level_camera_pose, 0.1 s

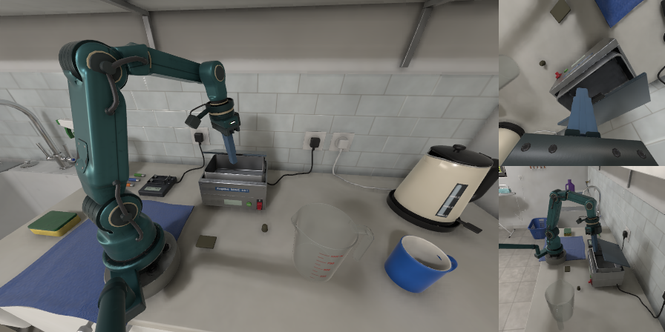R -50 247 444, 14 98 11, -62 0 78, 0. Camera 429, 0 52 85, 100 0 0
R488562361514598511438500578000

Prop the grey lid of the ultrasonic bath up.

R488557368514598511438500578000
